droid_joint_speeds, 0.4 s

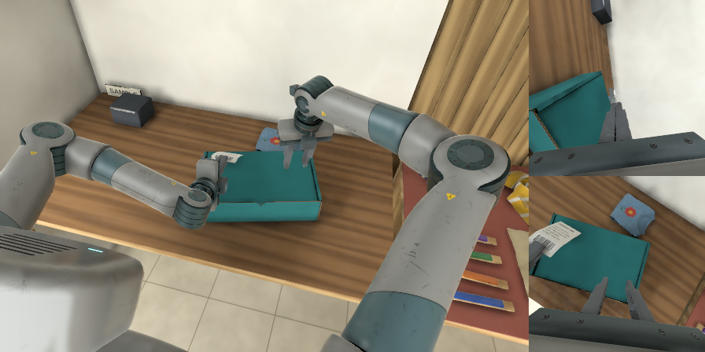R joints 108 27 -108 85 -81 69 32, 735 -126 187, 23 11 -97, 42 -91 0, 41. L joints 87 24 -106 121 8 -98 16, 706 77 169, 95 7 -30, 30 2 95, 0. Torso joints 648. Base. Camera 12 -185 840, 70 14 -70, 23 -97 3

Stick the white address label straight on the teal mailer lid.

[0.00, 0.00, 0.00, 0.00, 0.00, 0.00, 0.00, 0.68, -0.06, -0.34, 0.02, -0.18, 0.03, -0.27, 0.08, 1.00, 0.001, 0.000, 0.000, 0.000]
